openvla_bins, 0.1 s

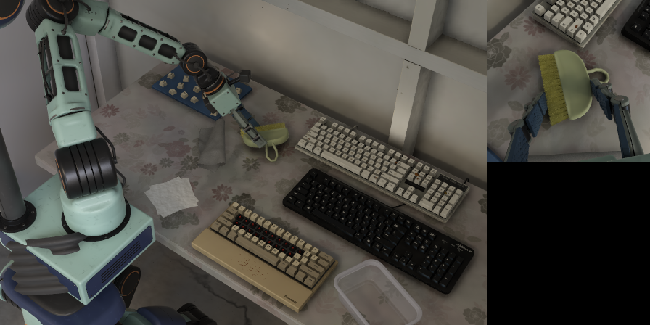R 32 -81 1906, 56 60 56, 21 56 -80, 75. Base. Camera 1332, 0 -70 -71

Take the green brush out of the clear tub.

128 128 128 128 128 128 172 128 128 128
